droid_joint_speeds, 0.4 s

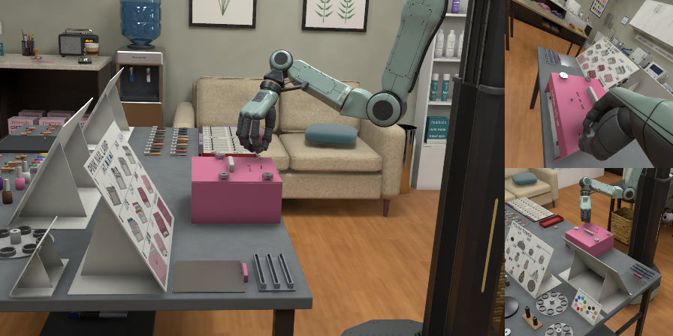R joints 30 7 106 37 -101 -62, 505 -100 158, -3 3 -100, 71 70 0, 20, tips 19 37 149, 27 75 150, 5 77 150, -16 71 145. Torso joints 733. Base. Camera 698 1608 577, -10 -96 -27, -100 9 4

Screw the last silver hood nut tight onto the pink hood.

[-0.02, -0.04, 0.01, -0.02, 0.05, -0.02, 0.95, 0.000, 0.000, 0.000, 0.000, 0.000, 0.000, 0.000, 0.000, 0.000, 0.000, 0.000, 0.000, 0.000, 0.000, 0.000, 0.000]
